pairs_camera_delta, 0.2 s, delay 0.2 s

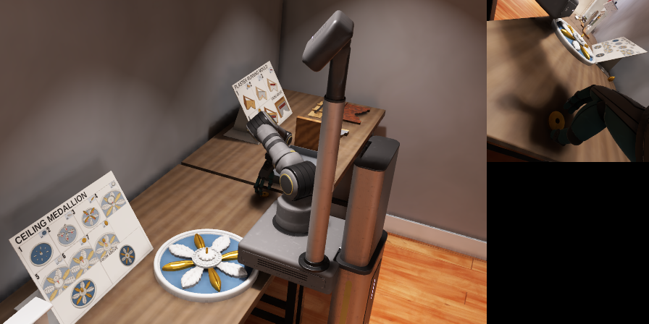R 84 109 2128, -4 87 48, -66 34 -67, 41, tips 13 12 105, 17 66 105, 3 66 105. Base. Camera 1146, 4 -88 -48

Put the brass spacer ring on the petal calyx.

position x=-1 y=+15 z=+7 rotation rx=+0.4 ry=+0.0 rz=+0.1 grip=-13 thumb thumb_x=+0 thumb_y=+7 thumb_z=+0 index index_x=+0 index_y=-7 index_z=+0 middle middle_x=+0 middle_y=-8 middle_z=+0 | base forward=+0 left=+0 turn_left=+0.0
